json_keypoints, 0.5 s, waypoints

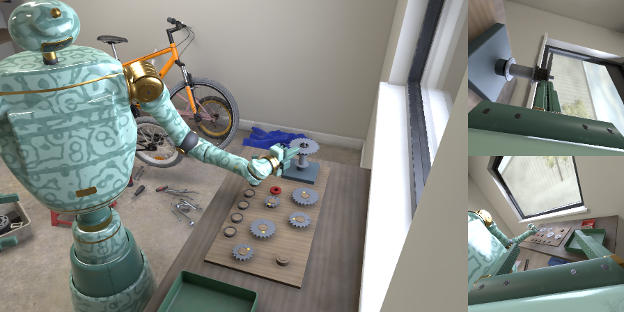R 401 -153 352, 7 99 -7, 98 -9 -19, 110. L 171 746 141, -26 96 0, 1 0 100, 1. Base. Camera 1153 25 919, -75 35 -56, 43 90 0
{"right": {"points": [392.4, -272.4, 359.9, 337.7, -147.4, 364.0, 464.8, -158.6, 339.0]}, "left": {"points": [202.9, 630.5, 140.9, 171.3, 746.3, 151.6, 171.1, 746.2, 130.2]}, "base": [0.0, 0.0, 0.000]}

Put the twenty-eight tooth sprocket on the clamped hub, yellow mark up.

{"right": {"points": [392.7, -272.6, 359.7, 338.0, -147.6, 363.9, 465.1, -158.8, 338.9]}, "left": {"points": [202.9, 630.3, 127.9, 171.3, 746.0, 138.1, 171.2, 746.0, 118.0]}, "base": [0.1, 0.0, 0.000]}
